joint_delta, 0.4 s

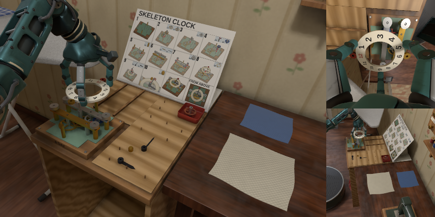R joints -41 10 110 -27 -88 -142, 410 214 892, 2 0 -100, -100 8 -2, 114, tips 0 -67 153, 56 32 153, -56 32 152. Torso joints 721. Base. Camera 169 -356 1263, 56 59 -58, 76 -64 9

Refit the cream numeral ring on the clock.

R477436498476525571485t500507500i489494500m511493501 B500500500
